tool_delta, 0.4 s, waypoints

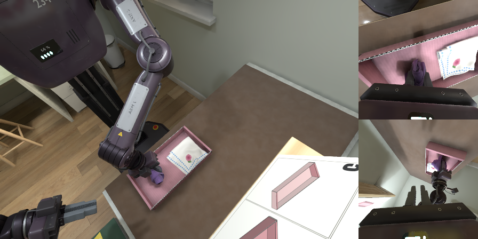R -310 481 38, 83 47 29, -53 51 68, 12. L -192 692 186, 30 95 -3, 88 -27 38, 15. Base. Camera 736, -12 84 53, 99 14 0

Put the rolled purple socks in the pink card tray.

R499500501 L500495500504501499496
